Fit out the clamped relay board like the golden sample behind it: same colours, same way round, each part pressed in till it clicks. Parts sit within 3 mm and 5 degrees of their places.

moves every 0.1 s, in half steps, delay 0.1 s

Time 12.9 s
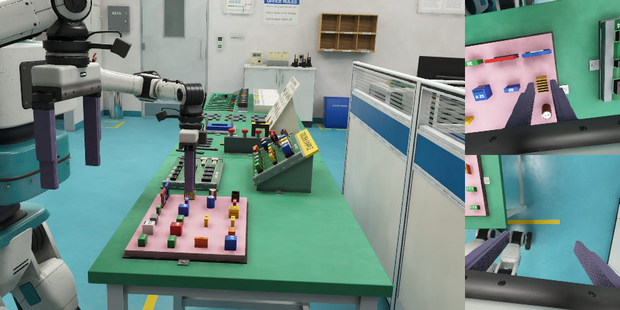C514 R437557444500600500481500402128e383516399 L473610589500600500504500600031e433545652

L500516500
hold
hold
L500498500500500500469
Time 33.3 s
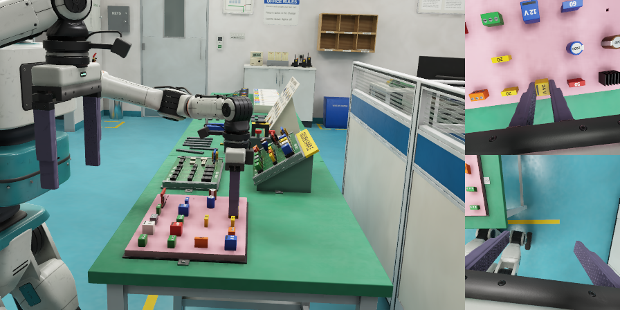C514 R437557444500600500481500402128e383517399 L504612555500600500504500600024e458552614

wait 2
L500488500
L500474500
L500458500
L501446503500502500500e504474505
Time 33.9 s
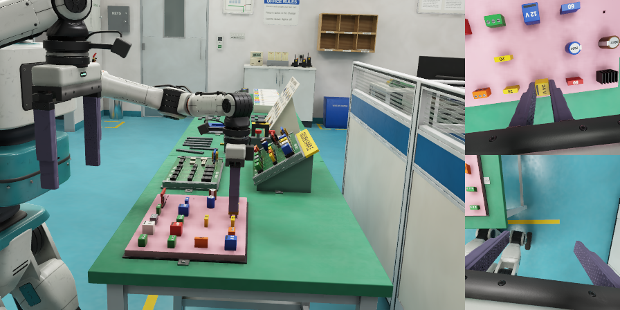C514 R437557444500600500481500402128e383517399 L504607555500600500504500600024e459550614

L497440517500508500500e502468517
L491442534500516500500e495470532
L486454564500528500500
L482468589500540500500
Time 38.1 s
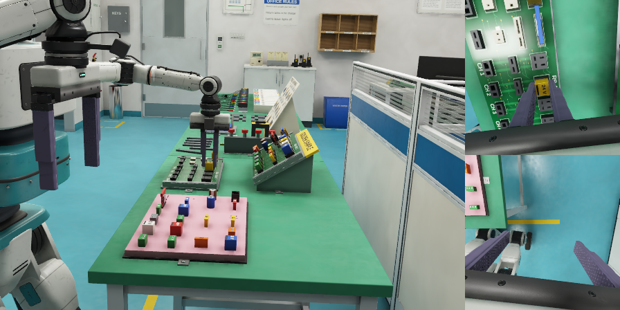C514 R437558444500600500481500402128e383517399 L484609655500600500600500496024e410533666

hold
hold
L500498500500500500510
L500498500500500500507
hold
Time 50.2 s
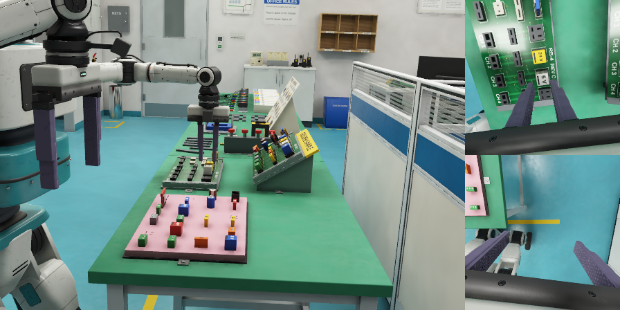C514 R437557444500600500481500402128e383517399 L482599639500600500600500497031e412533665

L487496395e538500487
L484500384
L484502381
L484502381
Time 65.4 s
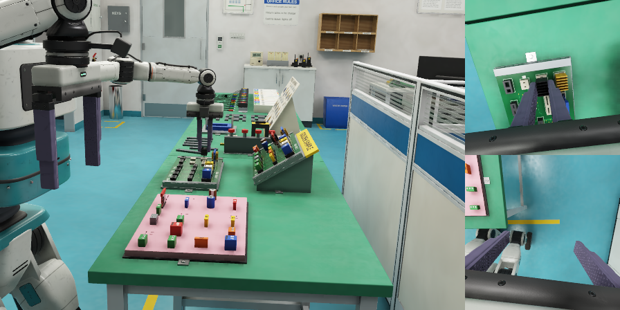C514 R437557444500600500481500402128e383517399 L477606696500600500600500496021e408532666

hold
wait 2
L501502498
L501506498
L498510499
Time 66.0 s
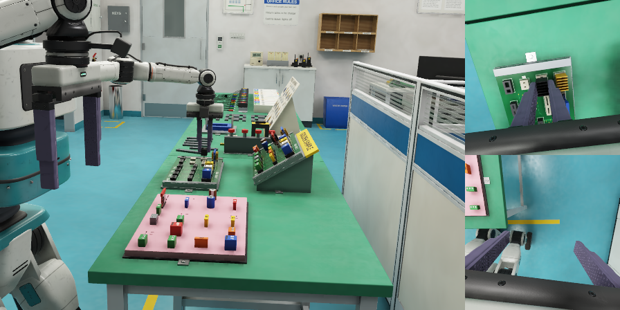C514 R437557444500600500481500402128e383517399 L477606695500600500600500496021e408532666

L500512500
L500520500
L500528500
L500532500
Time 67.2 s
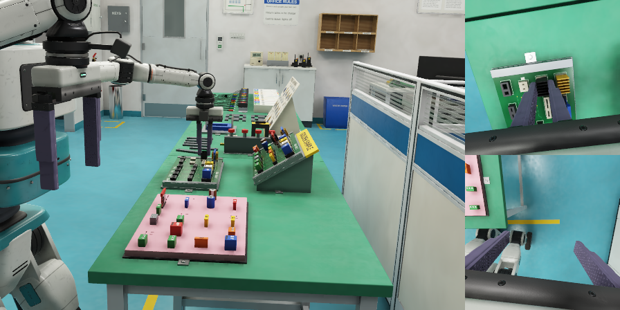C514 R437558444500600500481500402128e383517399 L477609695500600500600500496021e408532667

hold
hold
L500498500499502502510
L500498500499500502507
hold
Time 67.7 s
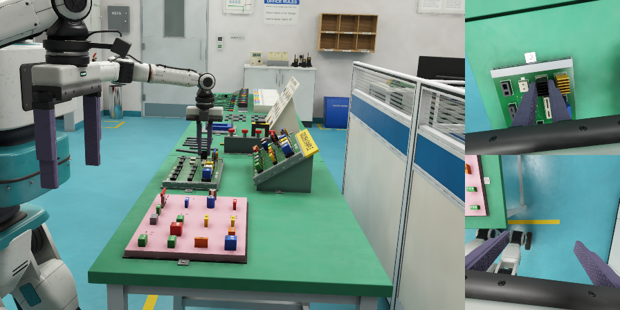C514 R437557444500600500481500402128e383517399 L477609695500600500600500496021e408532666

hold
hold
hold
L501498498
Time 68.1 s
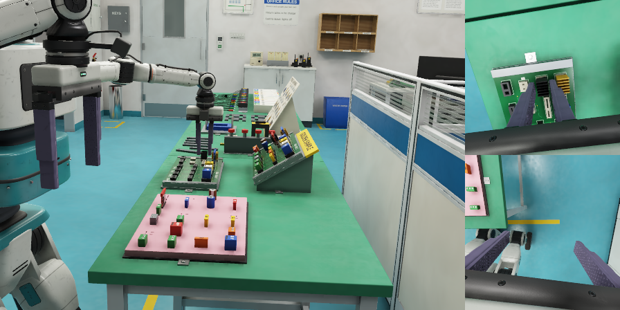C514 R437557444500600500481500402128e383517399 L477609696500600500600500496028e409532666

L501490498
L499478497
L497466494
L496458486
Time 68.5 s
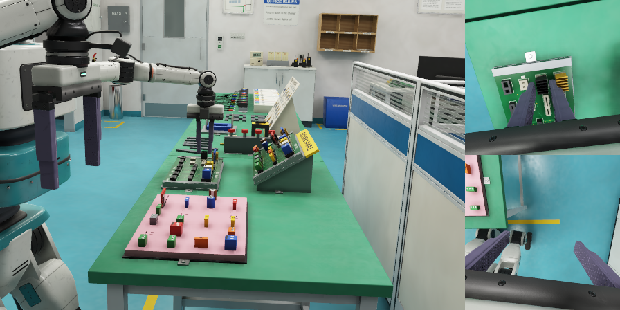C514 R437557444500600500481500402128e383517399 L477605695500600500600500496028e408532667

L493460464
L488468437500500500494
L485482408
L479494386
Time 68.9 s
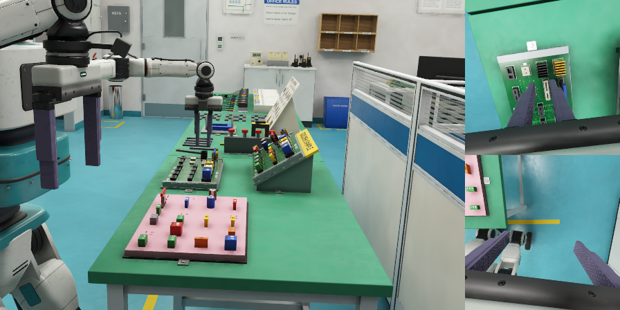C514 R437557444500600500481500402128e383517399 L476598687500600500600500496028e403529668

L479502374e471494506
L478502371e484502504
L479502370
L476502370
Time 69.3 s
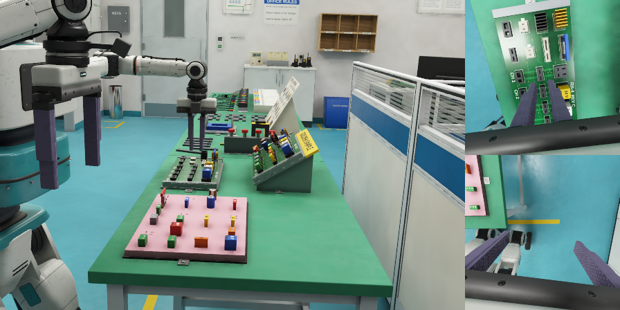C514 R437557444500600500481500402128e383517399 L471597658500600501600500496022e396528669

L476502370497502501500
L479500370
L479500370
L479502370
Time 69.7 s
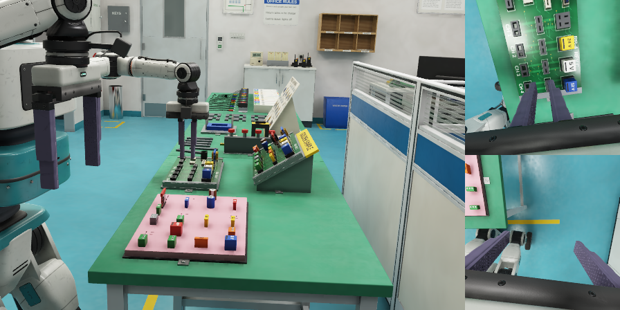C514 R437557444500600500481500402128e383517399 L466597630501600501600499496022e402529668

L477502369
L479500370
L478500371e594524462
L479500374e599522449
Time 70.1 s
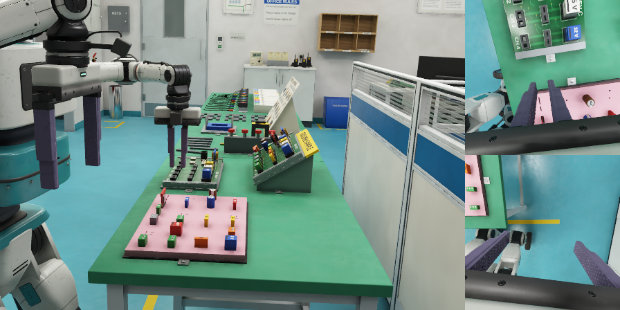C514 R437557444500600500481500402128e383517399 L462597605500600501600500495022e415533664

L479500381e597520441
L480502396e588516438
L487506423
L492510451
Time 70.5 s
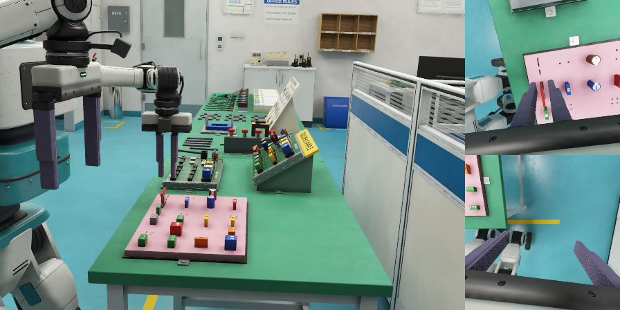C514 R437558444500600500481500402128e384518399 L457598578500600501600500495022e439538649

L495514476
L498516492
L501510498
L500506500
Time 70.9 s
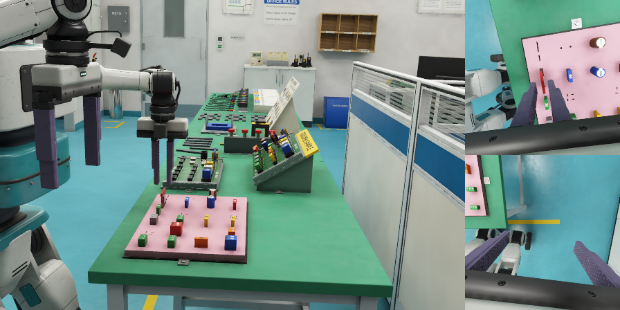C514 R437557444500600500481500402128e384518399 L456600573500600500600500496022e442539646

hold
hold
hold
L500512500500500500493
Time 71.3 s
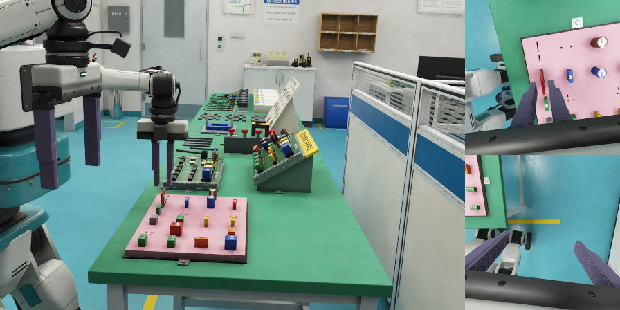C514 R437557444500600500481500402128e384518399 L456601573500600500600500496022e441540647

L500526500
L502528501
L500524500
L500514500
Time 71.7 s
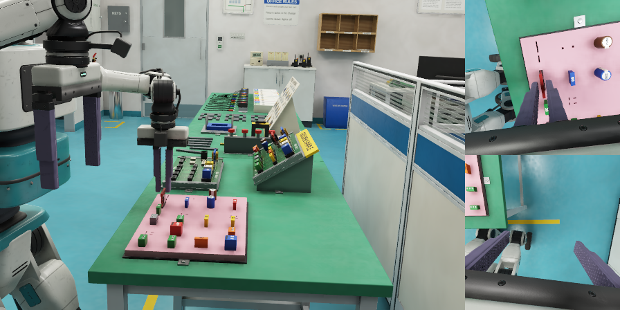C514 R437557444500600500481500402128e383518399 L456606573500600500600500496015e441542647

hold
hold
L500500500500500500485
hold
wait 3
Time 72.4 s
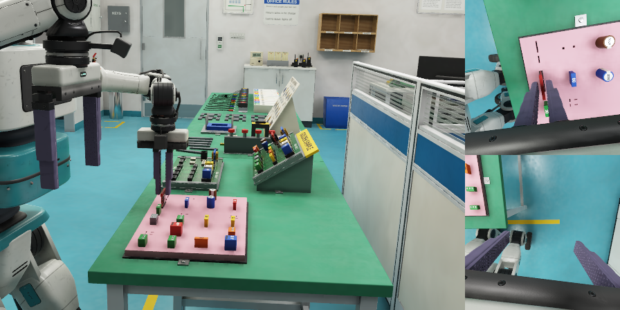C514 R437557444500600500481500402128e383518399 L456607573500600500600500496013e441542647

hold
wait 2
L500488500
L500476500
L499460502500498500500
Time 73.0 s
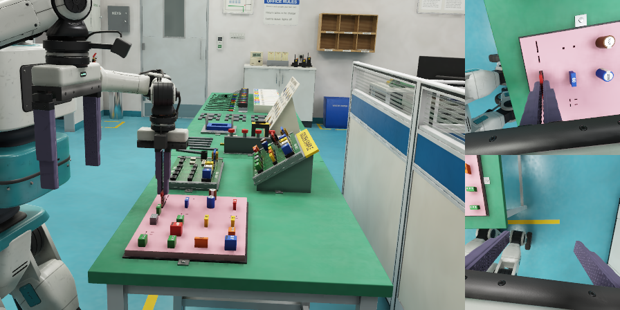C514 R437557444500600500481500402128e384518399 L456605573500600500600500496004e441541647

L500446504500496500500
L503440515500486500500
L507444532500472500500
L513456561500450500500
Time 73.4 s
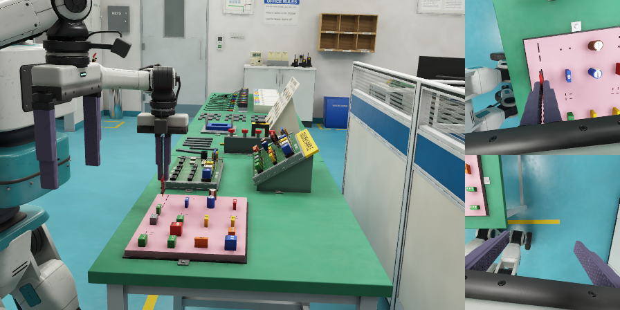C514 R437558444500600500481500402128e384518399 L456594575501600500600499503004e439537649

L517470586502430501500
L521484603501416503500e417478558
L523496611500406500500
L524502616500402500500
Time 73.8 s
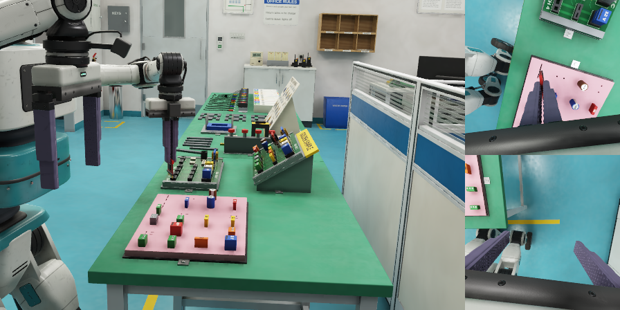C514 R437557444500600500481500402128e383517399 L460588595499600499583501555004e422532661

L523500618503404499500
L523500618503404499500
L524500616503402499500
L523500615500402500500
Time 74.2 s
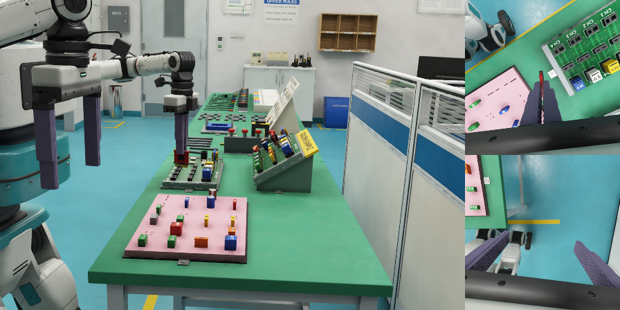C514 R437558444500600500481500402128e383517399 L465588620500600500524500597004e405529667

L523500615500404500500
L525500616503404499500
L524500616503404499500
L524500616503402499500
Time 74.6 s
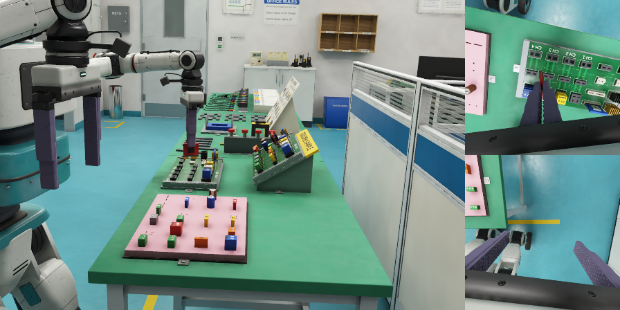C514 R437557444500600500481500402128e383517399 L470588642500600499461500592004e400528668

L523500615501404498500
L523504611501408498500
L521510603502414501500
L517522582502432501500
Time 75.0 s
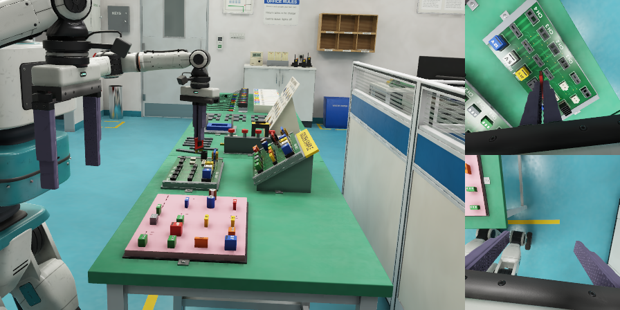C514 R437557444500600500481500402128e383517399 L475589670500600499406500535004e401528668

L512534558503452499500
L508538530503474499500
L505536512503490499500
L503528502
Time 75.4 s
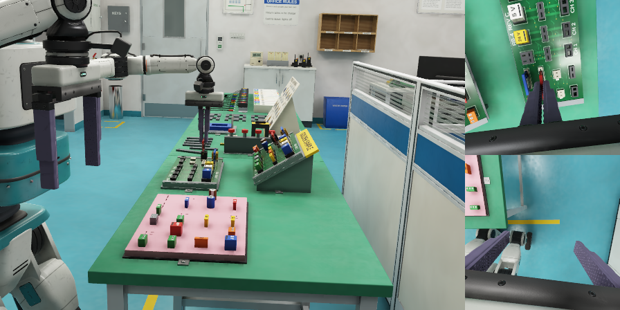C514 R437557444500600500481500402128e383517399 L477595681500600500400500505004e404529668

L501520498500500500500
L498514499
L500508500
hold
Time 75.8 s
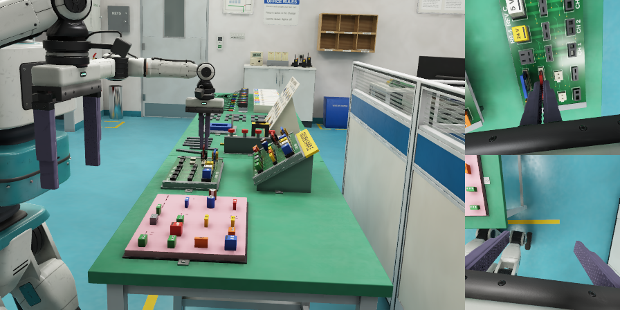C514 R437557444500600500481500402128e383517399 L477600681500600500400500504004e404529668

hold
L501502498
L501504498498500499500
L501510498
L500514500
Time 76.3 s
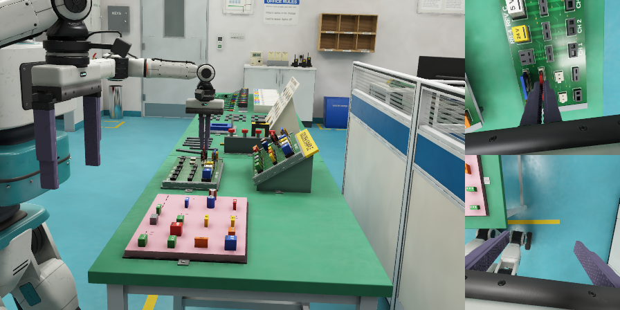C514 R437557444500600500481500402128e383517399 L478601681500600500400500504004e404529668

L500522500
L501532498
L501538498
L500540500
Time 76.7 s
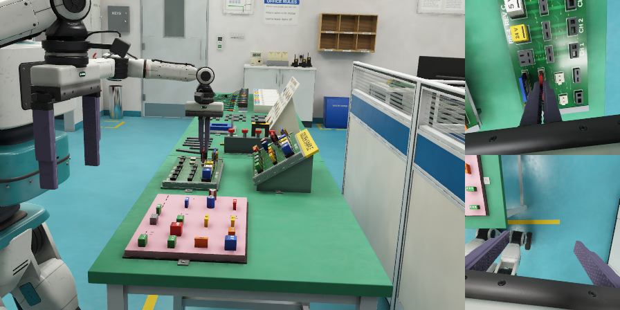C514 R437557444500600500481500402128e383517399 L478603681501600500400501504005e404529667

L500542500
hold
hold
L500520500
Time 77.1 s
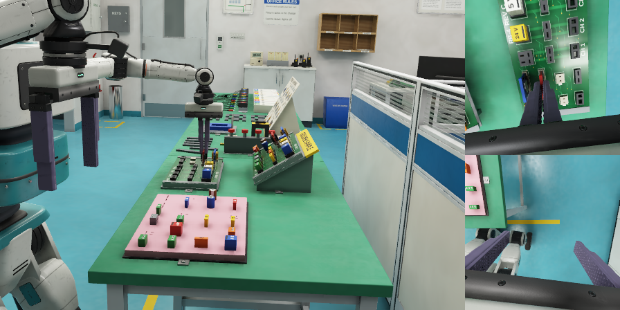C514 R437558443500600500481500402128e383517399 L478603681501600500400501504004e404529667

L500502500
L500498500
hold
hold
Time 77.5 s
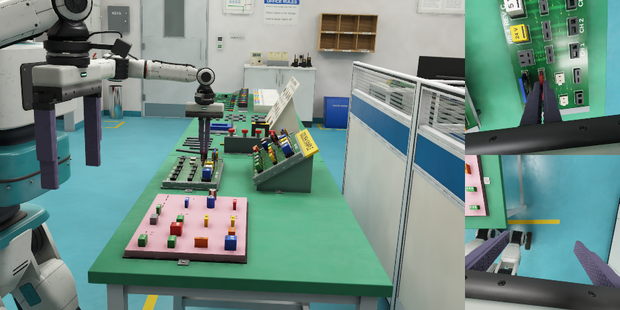C514 R437558444500600500481500402128e383517399 L478603681500600500400500504004e404530668

hold
L500498500500500500510
L500498500500500500508
hold
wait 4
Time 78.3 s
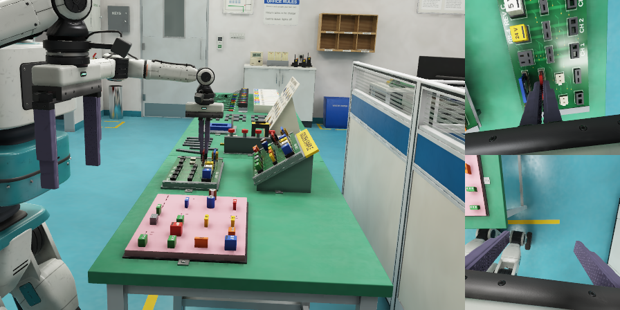C514 R437557444500600500481500402128e383517399 L478603681500600500400500504014e404529668

hold
L500498500
L500492500
L501484498
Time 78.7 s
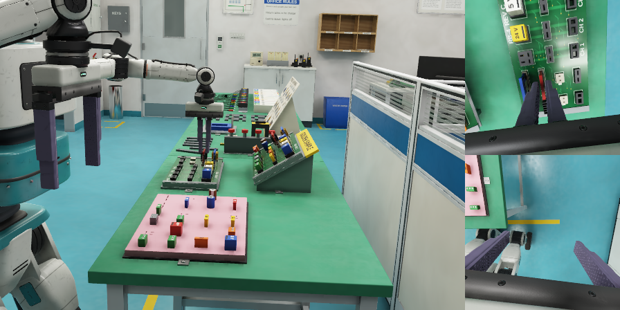C514 R437557444500600500481500402128e383517399 L478603681500600500400500504012e404529668

L501476494
L502474485500500500525
L503482463
L509492438
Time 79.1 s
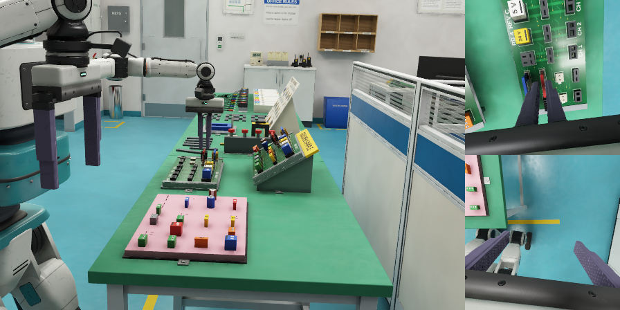C514 R437557444500600500481500402128e383517399 L478598680500600500400500504012e404529668

L511498409
L513500387
L515500376
L517500373
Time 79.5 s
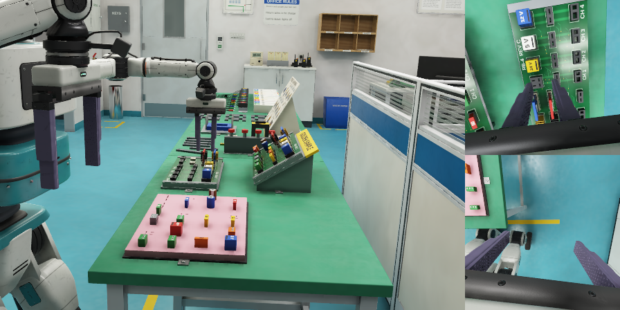C514 R437557444500600500481500402128e383517399 L481597658500600500400500504037e407530667

L517502373
L516502375
L517500373
L514500374e567516469
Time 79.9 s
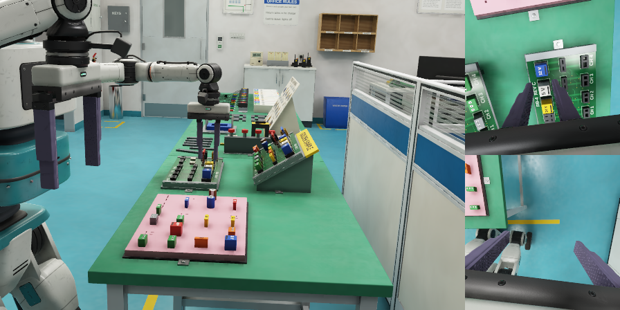C514 R437557444500600500481500402128e383517399 L484597630500600500400500504037e419535663

L514500374
L516500375
L515502384
L513504399
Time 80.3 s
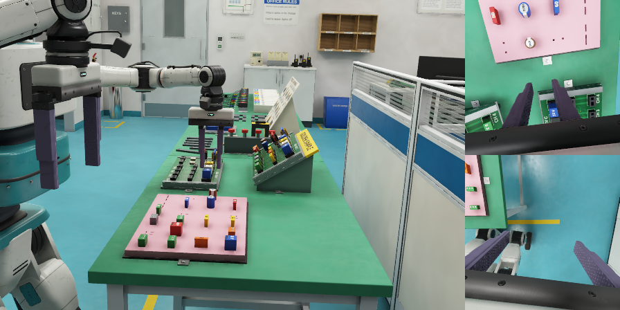C514 R437557444500600500481500402128e383517399 L487597603500600500400500504037e435539652

L510512424
L505522452
L503526476
L502524492
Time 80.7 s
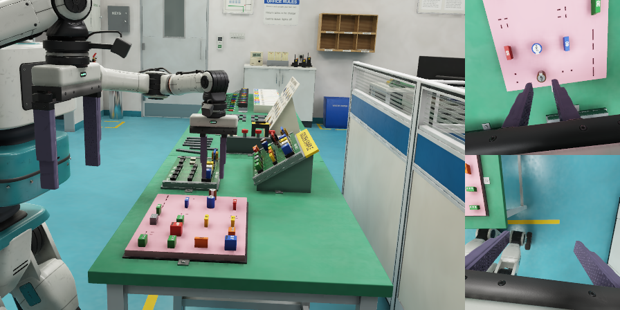C514 R437557444500600500481500402128e383517399 L489601588500600500400500504037e442542646

L500518500
L499510502
hold
hold
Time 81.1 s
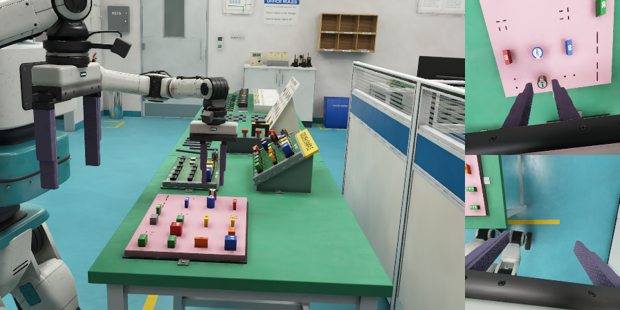C514 R437557444500600500481500402128e383517399 L489604588500600500400500504037e441543646

hold
L500516500500500500493
L500532500
L500536500
L500530500
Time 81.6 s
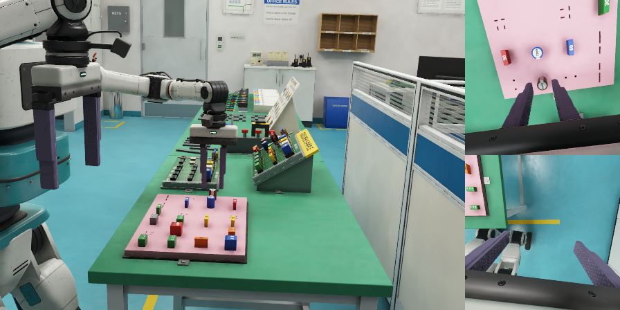C514 R437557444500600500481500402128e383517399 L489607588500600500400500504037e441544646

L501518498
hold
hold
L500498500500500500469
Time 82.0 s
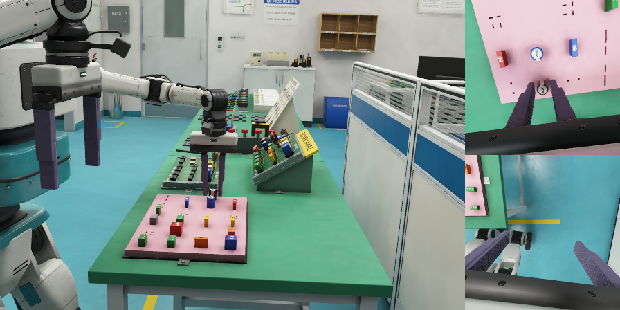C514 R437557444500600500481500402128e383517399 L489611588500600500400500504030e441546646

hold
hold
L500500500
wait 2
L500488500
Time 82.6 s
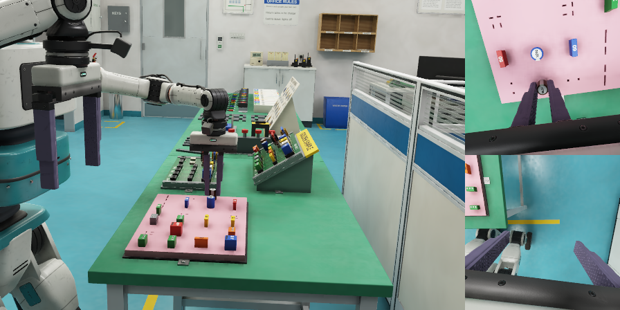C514 R437557444500600500481500402128e383517399 L489611588500600500400500504020e441546646

L500476500
L500460500e503480502
L498448503500504500500
L497440517500514500500
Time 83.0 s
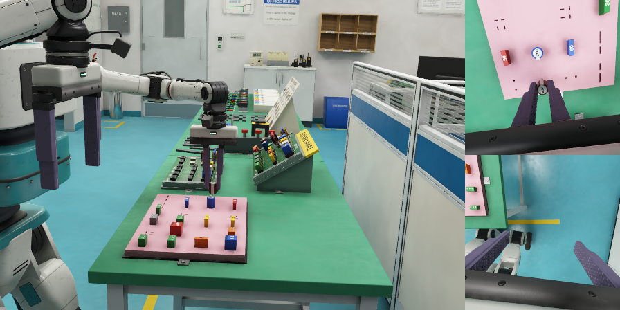C514 R437558444500600500481500402128e383517399 L489603588500600500400500505020e441542646

L494444534502528501500
L488458560502550501500
L483472585500570500500
L479486603499584502500
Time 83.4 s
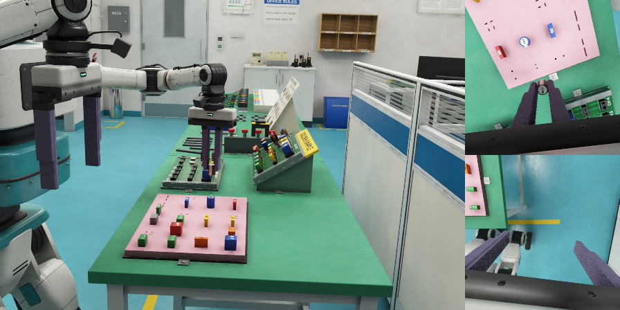C514 R437558444500600500481500402128e383517399 L487594598500600500405500533020e438539650

L475496613501594503500
L476500616502598501500
L478500617500598500500
L476500616500600500500
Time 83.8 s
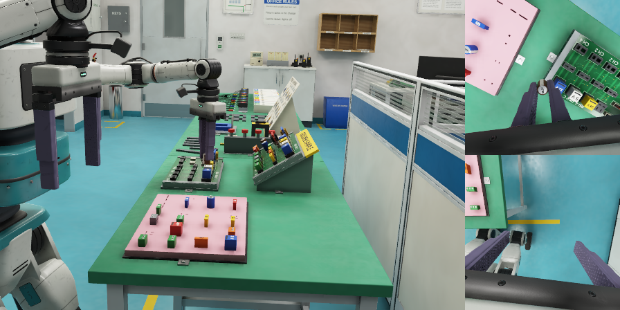C514 R437557444500600500481500402128e383517399 L482593625500600499456501590020e417534663

L476500616503600499500
L477500614503598499500
L478500612502596501500
L479500611500594500500
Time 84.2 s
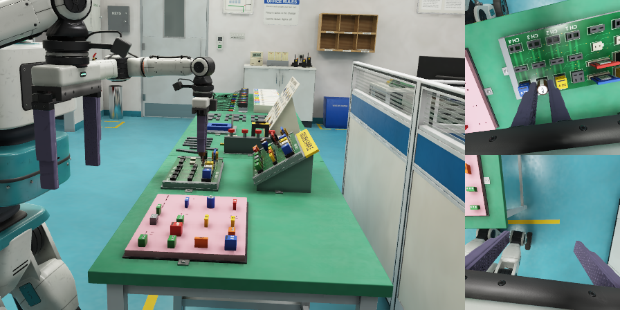C514 R437557444500600500481500402128e383517399 L477593650500600500527501596020e404529668

L477500610500594500500
L477500610501594498500
L476500611503596499500
L477504610503594499500
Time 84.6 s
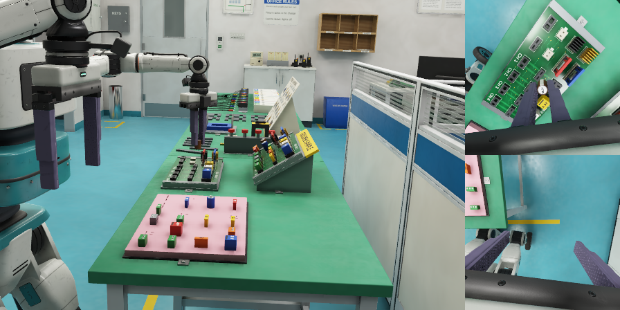C514 R437557444500600500481500402128e383517399 L471593674500600499583501556020e397526669

L480510604501590498500
L483520588501576498500
L487532566503558499500
L493538540503536499500
